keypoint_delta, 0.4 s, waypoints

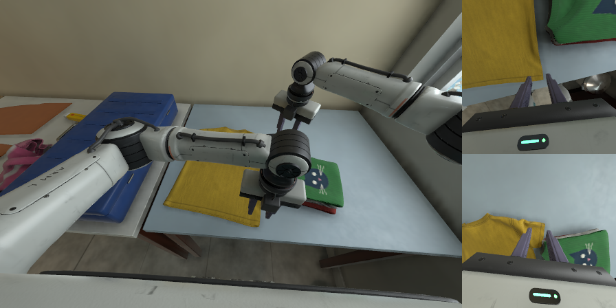R 209 412 441, 7 99 13, 77 3 -63, 39. L 82 445 159, -3 100 1, 98 4 -21, 39. Base. Head 3 50. Camera 1312, 0 76 64, 100 0 0

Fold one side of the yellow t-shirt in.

R511583502492501492492501492 L499553501 E500499
